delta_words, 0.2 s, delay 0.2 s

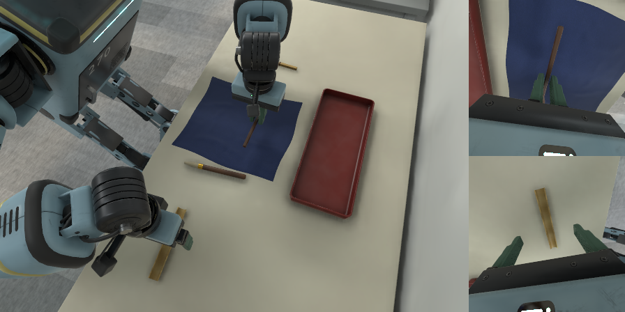R -164 570 135, 1 100 1, -95 1 30, 102. L 37 585 433, 1 100 -1, -92 1 39, 13. Base. Camera 1440, -3 87 48, 100 4 0

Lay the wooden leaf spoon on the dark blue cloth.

R left 2 down 25 tipaway 0 close 62 L right 1 down 29 away 7 ccw 1 close 13 B500500500
